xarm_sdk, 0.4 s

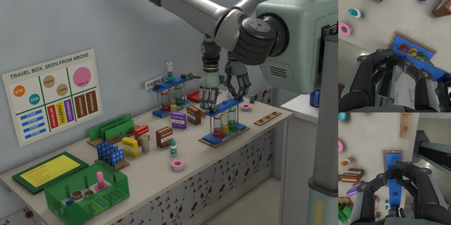R 391 -88 1065, -7 0 -100, -99 -8 7, 21, tips 0 -16 144, 23 10 144, 0 23 147, -23 10 144. L 389 76 1065, -3 6 -100, 33 -94 -7, 21, tips 0 17 144, 23 -11 144, 0 -22 147, -23 -10 144. Base. Camera -643 1193 1759, 68 -59 -42, -68 -73 -6
right.set_servo_cartesian([391.2, -88.0, 1065.5, 175.9, 0.2, -85.2])
right.set_gripper_position(143)
right.move_thumb(0.0, -16.1, 143.5)
right.move_index(23.0, 10.3, 144.1)
right.move_middle(0.0, 22.8, 146.9)
right.move_ring(-23.0, 10.1, 144.1)
left.set_servo_cartesian([388.9, 76.4, 1065.2, -176.0, 0.3, 19.1])
left.set_gripper_position(140)
left.move_thumb(0.0, 16.6, 143.8)
left.move_index(23.0, -10.8, 144.0)
left.move_middle(0.0, -21.9, 147.2)
left.move_ring(-23.0, -10.0, 144.0)
base.move(0.0, 0.0, 0.0)

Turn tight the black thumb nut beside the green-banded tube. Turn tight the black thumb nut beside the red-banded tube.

right.set_servo_cartesian([390.3, -90.9, 1066.6, 175.7, 0.1, -139.1])
right.set_gripper_position(43)
right.move_thumb(0.0, -7.1, 140.5)
right.move_index(23.0, 10.7, 144.2)
right.move_middle(0.0, 9.7, 142.9)
right.move_ring(-23.0, 10.5, 144.2)
left.set_servo_cartesian([385.9, 77.3, 1065.6, -176.5, 0.0, -34.8])
left.set_gripper_position(39)
left.move_thumb(0.0, 8.6, 140.8)
left.move_index(23.0, -11.8, 145.0)
left.move_middle(0.0, -8.9, 143.2)
left.move_ring(-23.0, -10.1, 144.1)
base.move(0.0, 0.1, 0.0)
